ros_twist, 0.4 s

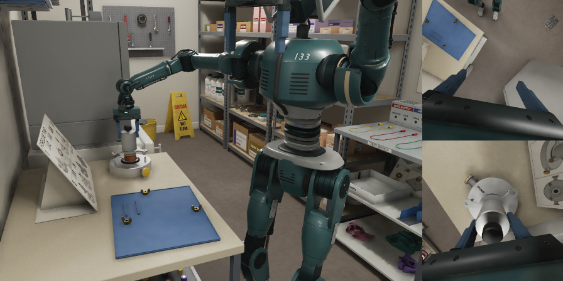R 319 -633 161, 0 1 -100, 86 -50 0, 63. L 520 189 564, 0 0 -100, 0 100 0, 110. Base. Camera 1070 621 594, -67 -67 -31, -71 71 0

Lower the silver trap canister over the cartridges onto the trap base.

right_twist: {linear: {x: 0.000, y: 0.000, z: -0.068}, angular: {x: 0.00, y: 0.00, z: 0.00}}
right_gripper: {position: 0.053}
left_twist: {linear: {x: 0.000, y: 0.000, z: 0.000}, angular: {x: 0.00, y: 0.00, z: 0.00}}
left_gripper: {position: 0.110}
cmd_vel: {linear: {x: 0.000, y: 0.000}, angular: {z: 0.000}}
